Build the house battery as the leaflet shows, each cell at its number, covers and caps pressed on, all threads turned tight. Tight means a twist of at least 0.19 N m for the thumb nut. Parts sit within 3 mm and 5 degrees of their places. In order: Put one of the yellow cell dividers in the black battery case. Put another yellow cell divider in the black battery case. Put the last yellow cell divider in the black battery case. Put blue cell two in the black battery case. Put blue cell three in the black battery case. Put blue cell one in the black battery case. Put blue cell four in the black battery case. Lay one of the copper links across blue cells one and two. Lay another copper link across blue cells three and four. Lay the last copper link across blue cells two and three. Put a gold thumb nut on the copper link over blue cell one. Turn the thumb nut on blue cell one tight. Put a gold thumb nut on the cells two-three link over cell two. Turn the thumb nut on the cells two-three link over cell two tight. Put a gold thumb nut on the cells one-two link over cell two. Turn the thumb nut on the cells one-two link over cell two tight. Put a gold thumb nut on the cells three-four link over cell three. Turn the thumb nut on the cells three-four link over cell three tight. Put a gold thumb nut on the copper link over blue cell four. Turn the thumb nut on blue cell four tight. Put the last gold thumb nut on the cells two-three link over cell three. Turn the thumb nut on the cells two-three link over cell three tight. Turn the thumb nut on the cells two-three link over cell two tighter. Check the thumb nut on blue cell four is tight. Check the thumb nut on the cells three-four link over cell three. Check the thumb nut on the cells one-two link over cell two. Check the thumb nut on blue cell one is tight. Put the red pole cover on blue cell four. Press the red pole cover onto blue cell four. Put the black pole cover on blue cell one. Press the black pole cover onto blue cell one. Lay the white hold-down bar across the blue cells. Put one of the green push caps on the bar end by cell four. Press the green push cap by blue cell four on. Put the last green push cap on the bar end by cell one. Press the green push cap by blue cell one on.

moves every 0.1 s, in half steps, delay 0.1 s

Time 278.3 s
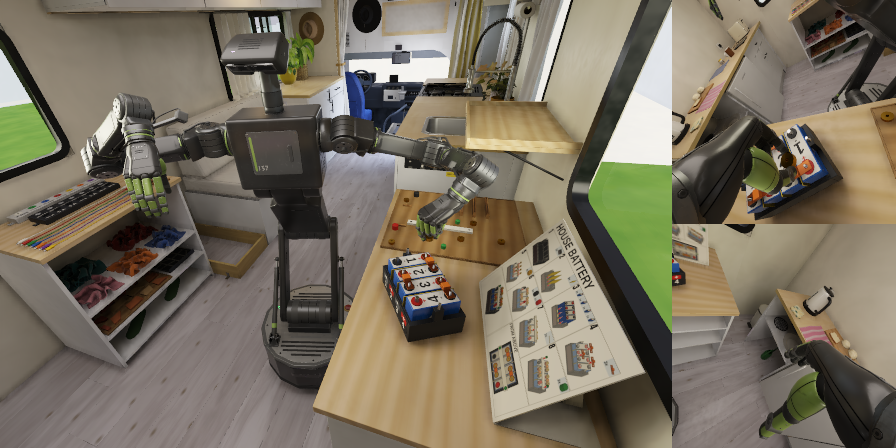C534 R388581417500600500531500405096t515488623i521606624m504606625r487607622l472604602e322572468 L560633428500600501599500517009t515470624i515437625m507455562r490457556l478458551e578596500

L499502503
hold
hold
hold
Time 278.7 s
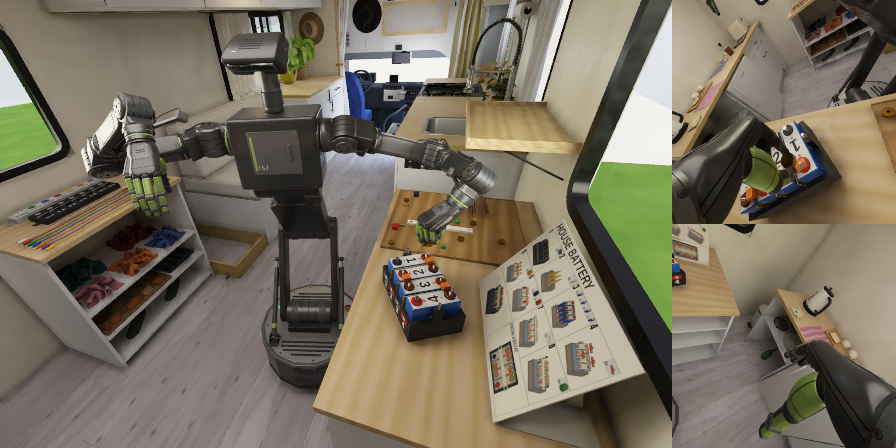C534 R388581418500600500531500405096t515488623i521606624m504606625r487607622l472604602e322572468 L560634428500600501599500517009t515470624i515437625m507455562r490457556l478458551e578597500

hold
L498496505
hold
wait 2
L496518501498500501500
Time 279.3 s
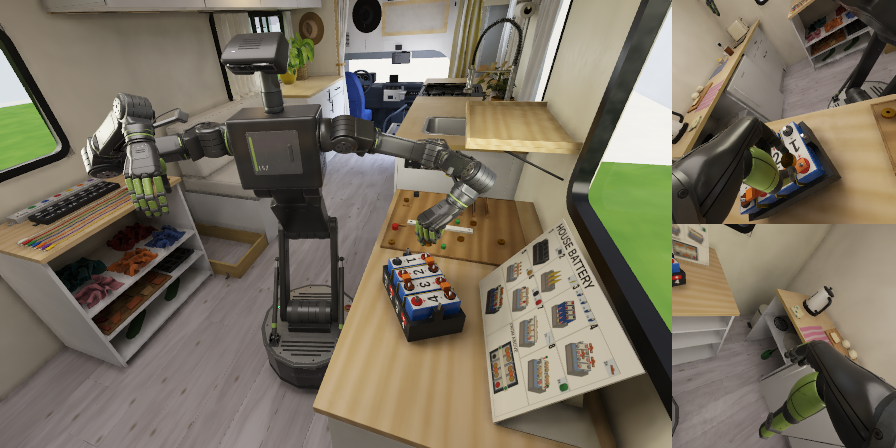C534 R388581418500600500531500405096t515488623i521606624m504606625r487607622l472604602e322572468 L560634428500600501599500517009t515470624i515437625m507455562r490457556l478458551e578597501

L496536499e498504507
L498532501
L499516503
L498504501498500501500
